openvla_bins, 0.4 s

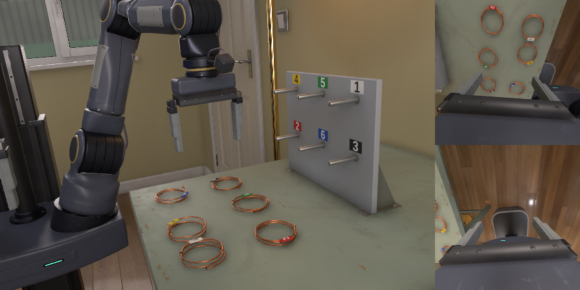R -338 86 466, 9 96 28, -92 19 -35, 110. L -17 -11 678, 9 96 28, -92 19 -35, 110. Camera 1139, -9 -96 -28

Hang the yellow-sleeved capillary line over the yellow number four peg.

128 128 128 128 128 128 255 120 139 123 129 131 129 162
